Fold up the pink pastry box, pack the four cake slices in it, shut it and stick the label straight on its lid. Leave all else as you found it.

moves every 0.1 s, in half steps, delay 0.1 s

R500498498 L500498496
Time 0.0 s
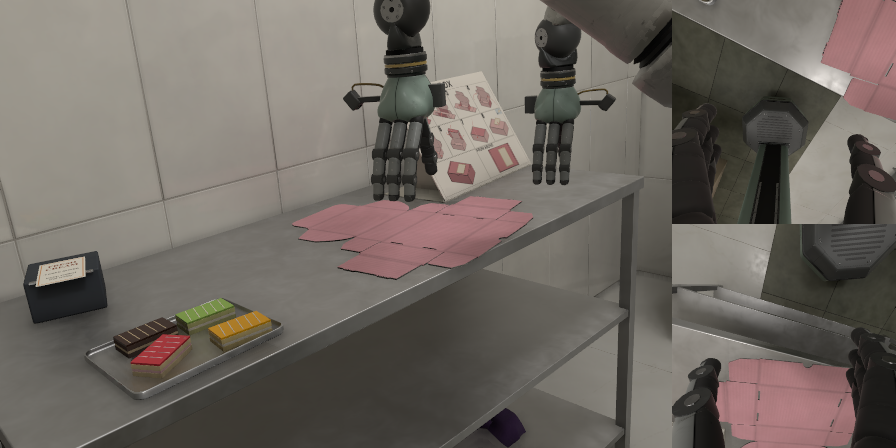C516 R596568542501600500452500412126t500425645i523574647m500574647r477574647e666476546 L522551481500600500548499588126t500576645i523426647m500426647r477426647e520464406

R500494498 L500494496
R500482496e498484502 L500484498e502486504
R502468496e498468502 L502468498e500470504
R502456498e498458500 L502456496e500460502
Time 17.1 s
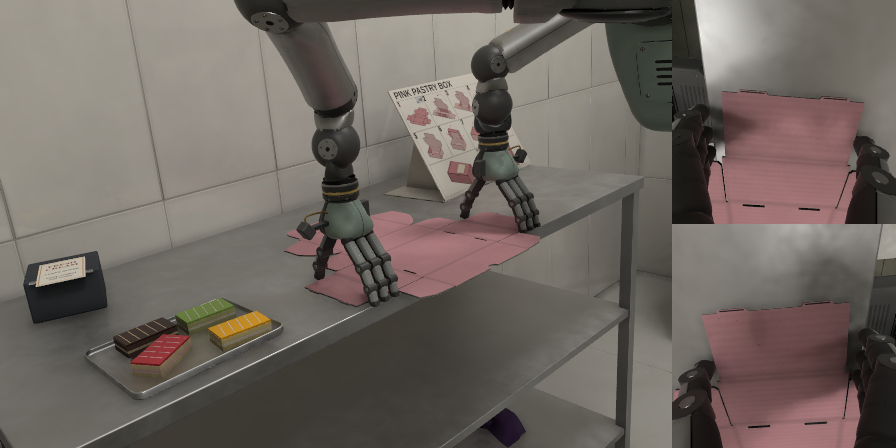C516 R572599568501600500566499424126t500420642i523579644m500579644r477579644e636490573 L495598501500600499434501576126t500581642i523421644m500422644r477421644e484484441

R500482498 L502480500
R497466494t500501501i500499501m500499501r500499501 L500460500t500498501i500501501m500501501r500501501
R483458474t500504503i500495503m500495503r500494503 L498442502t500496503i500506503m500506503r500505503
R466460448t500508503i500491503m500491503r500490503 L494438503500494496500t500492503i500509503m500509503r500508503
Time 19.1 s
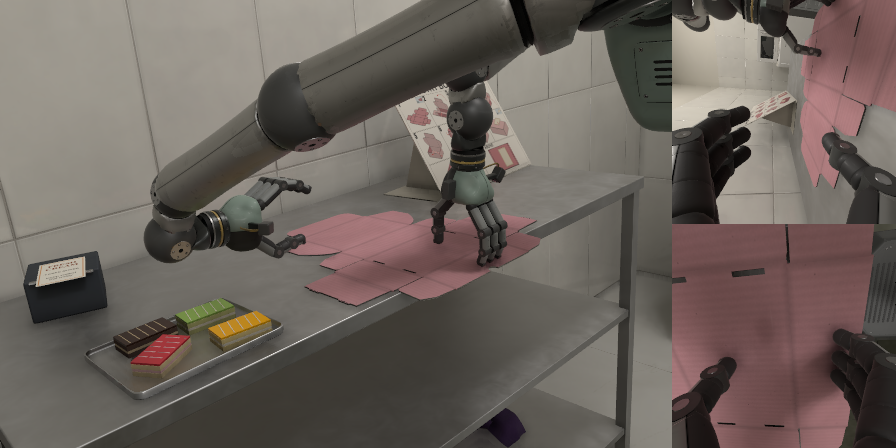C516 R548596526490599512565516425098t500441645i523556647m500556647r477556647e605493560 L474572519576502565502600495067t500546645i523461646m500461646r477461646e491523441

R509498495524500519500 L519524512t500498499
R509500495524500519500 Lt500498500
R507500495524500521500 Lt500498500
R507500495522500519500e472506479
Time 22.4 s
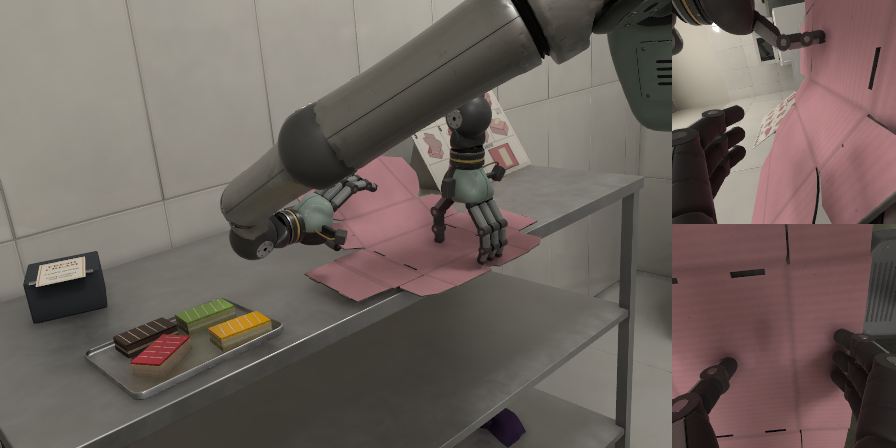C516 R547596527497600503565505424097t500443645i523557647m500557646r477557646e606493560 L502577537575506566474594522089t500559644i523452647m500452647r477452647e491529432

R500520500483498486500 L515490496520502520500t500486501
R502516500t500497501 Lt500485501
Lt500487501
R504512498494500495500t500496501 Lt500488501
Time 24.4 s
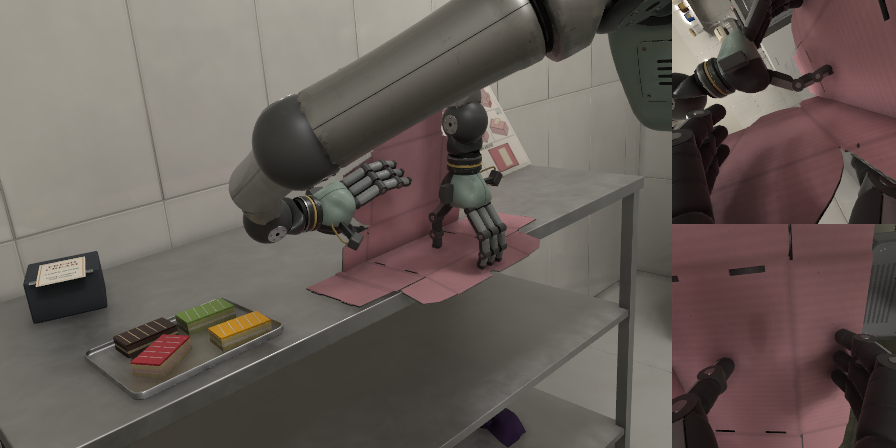C516 R547598526496600505566507425100t500440644i523557646m500557647r477557647e605494560 L513572526580513558459583538122t500574643i523435647m500435647r477435647e487524417

Ri500498501 L525522477494500501500t500490502i500502500m500502500r500502500
L525526479492500501500t500485504i500504501m500504501r500505501
R506520503t500499500 L525528479490498499500t500482504i500506501m500506501r500507501
Rt500501500i500498500m500499500 L527526479490498497500t500486503r500505501
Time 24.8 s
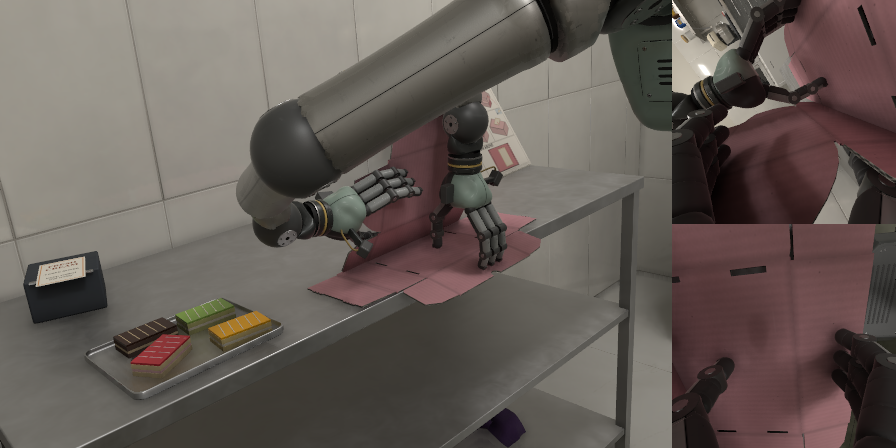C516 R547598526496600505566507426101t500439645i523558647m500558647r477558647e605493560 L516576522578516560455581537112t500567645i523438648m500438648r477437647e487526412

Rt500506501i500497500m500497500r500498500 L526522481491500495500t500490502i500502500m500502500r500502501
Rt500511502i500494501m500495501r500495501 Lt500494501i500499500m500499500r500499500
Rt500513502i500493501m500493501r500493501 L512504497t500497501i500497500m500497500
L501490508491506489500t500498500i500497499m500497499r500498499
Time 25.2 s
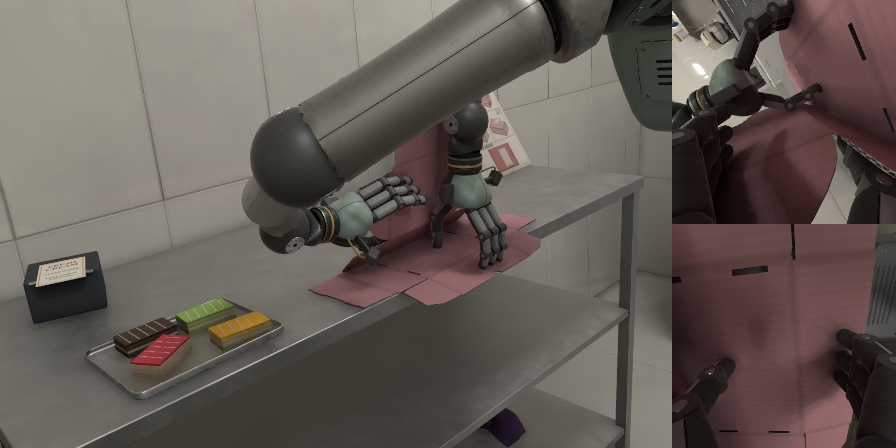C516 R547598526495600506567507426100t500441645i523559646m500559646r477559647e605493560 L517577521577517561453581537108t500565646i523439648m500439648r477438647e487526409

L490480519493506487500t500499500i500497499m500497499
Rt500511501m500494501 L481478526495502489500t500499500r500498500
Rt500510501i500494501r500495501 L479484528495500489500t500499500
Rt500509501i500495501m500495501 L477488528497498490500i500499500m500499500
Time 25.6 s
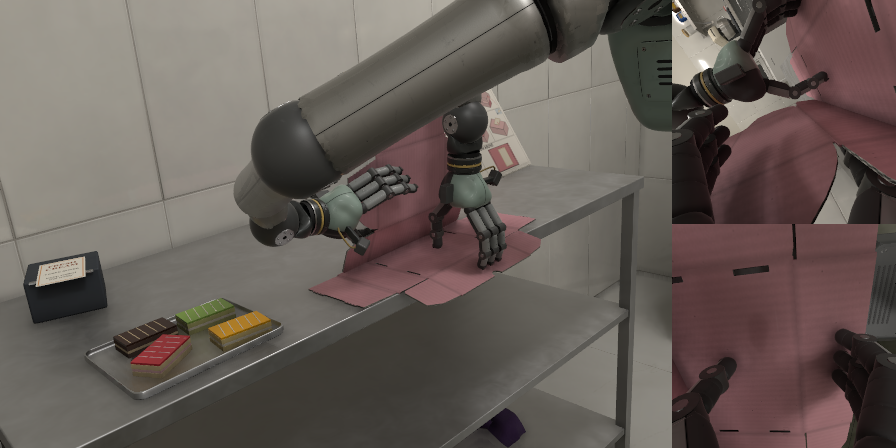C516 R547598526495600505567507426099t500442645i523558646m500558647r477558647e605493560 L512573526579513560459584536111t500566645i523437647m500436647r477436647e487525416

Rt500508501 L479494528497496492500t500501500i500498500m500498500r500499500
Rt500507501m500496501 L479498528497494494500t500502500
Rt500506501i500496500r500496500 L481500526497494494500
Rm500497500r500497500 L483504522495494493500t500502500
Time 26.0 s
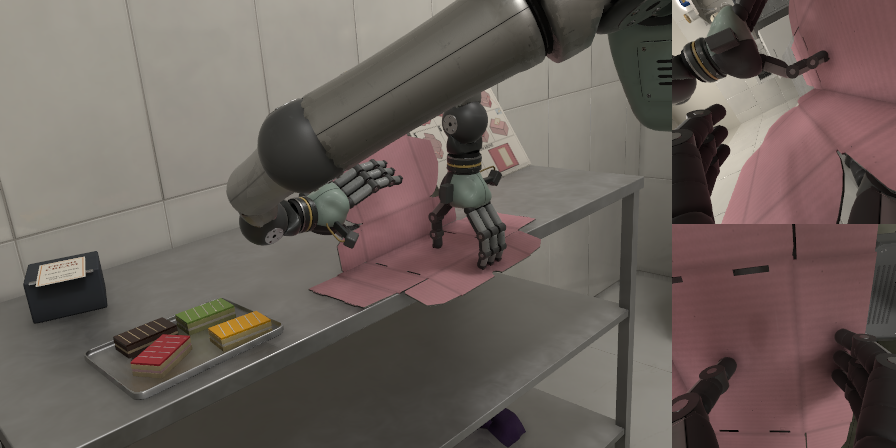C516 R547598526496600505567507426099t500441645i523558646m500558647r477558647e605493560 L507573532578510562463587533115t500567645i523435647m500434647r477435647e488526423

Rt500505501 L486508521495494493500
Ri500497501 L485508523495494493500
Rt500503501i500498501 L483508522494494495500t500500499
Rr500498501 L486508521494494495500
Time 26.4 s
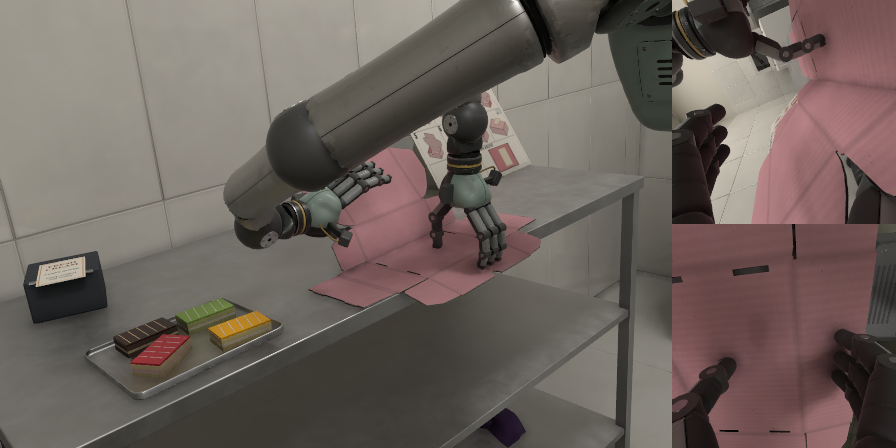C516 R547598526495600505567507426099t500441645i523557646m500558646r477557646e605493560 L504575536576509565466590528116t500568645i523435647m500434647r477435647e489527428

Rt500502501m500498501 L488504515496494496500t500499500
Ri500499500r500499500 L495500508
Rm500499500 L500500502
Rt500501500
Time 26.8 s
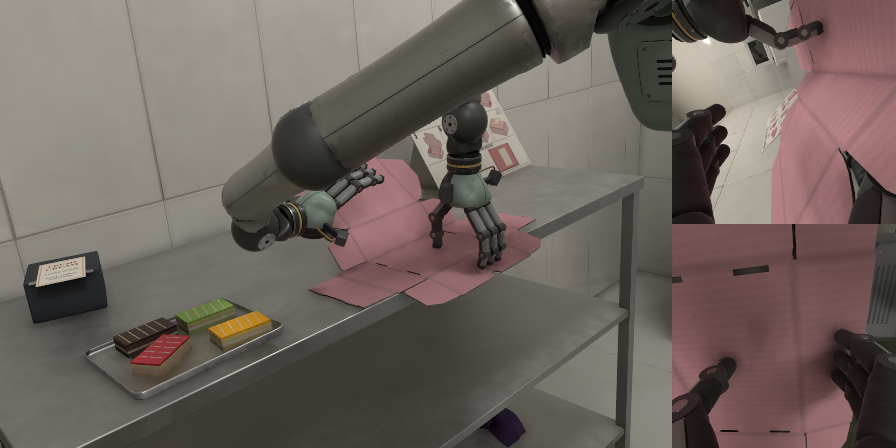C516 R547598526496600505567507426099t500441644i523557646m500557646r477557646e605493559 L502575538574508567467591525115t500567645i523435647m500434647r477435647e490528430

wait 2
L502500502
L500502502
L498502502
hold
L502500502
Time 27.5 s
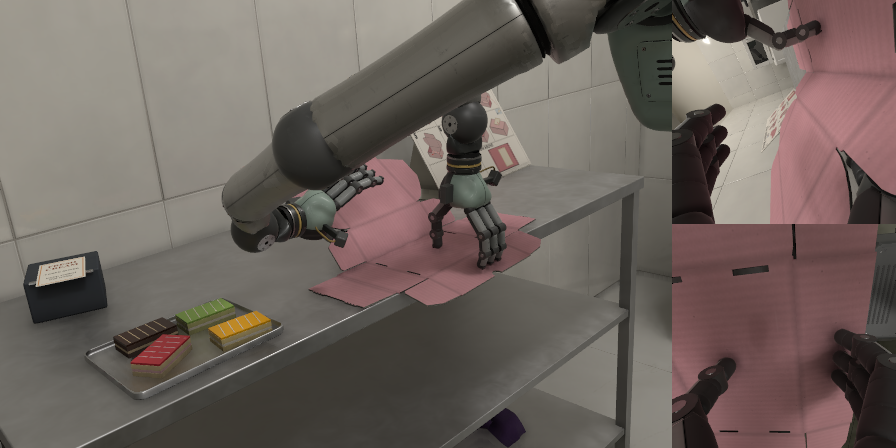C516 R547598526496600505567507426099t500441644i523557646m500557646r477557646e605493559 L501576539574508567467591525115t500567645i523435647m500434647r477435647e490528431

hold
hold
R506510501t500499502i500502501m500502501r500502501 L475494473498500500500t500504500i500496500m500496500r500495500
R506502501t500490501i500510500m500509500r500509500 L448488444496498500500t500507500i500492500m500493500r500492500
R506494501t500482499i500518499m500515499r500515499 L435486430496496500500t500508499i500490498m500490498r500490498
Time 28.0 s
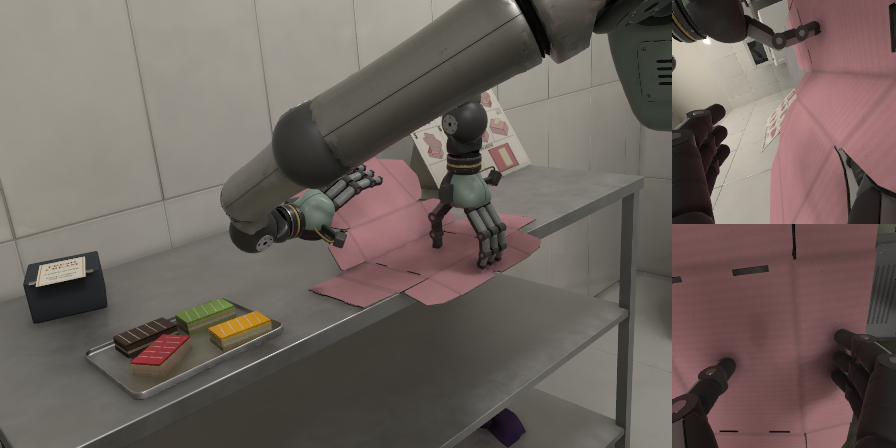C516 R547598527496600505567506426100t500441645i523558646m500558646r477558647e605493560 L497575535574509567467591525119t500569645i523432647m500432647r477432647e488525427

R506488497t500482498i500519497m500517498r500517498 L442486429496498500500t500509497i500490496m500490496r500490496
R504482496i500514497m500516497r500514497 L451490432495500508500t500508497i500493497
R504480500t500493498r500511496 L461500433492504521500m500495498
R504482502t500494497m500504498r500505498 L483514440488512551500
